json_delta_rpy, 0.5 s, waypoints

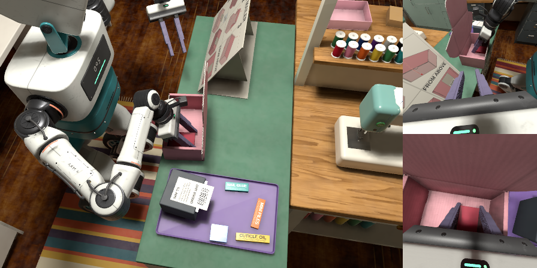R 456 -86 20, 47 7 -88, 14 -99 0, 56. L 357 178 162, 38 -67 -64, -87 -49 0, 34. Base. Camera 608 -613 1016, -11 48 -87, 98 18 -2

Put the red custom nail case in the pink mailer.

{"right": {"position": {"x": 17.5, "y": 1.7, "z": -0.4}, "rotation": {"roll": 0.0, "pitch": 0.1, "yaw": -0.5}, "grip": 0.37}, "left": {"position": {"x": 0.1, "y": 0.0, "z": 0.0}}, "base": {"forward": -0.2, "left": 0.0, "turn_left": 0.0}}
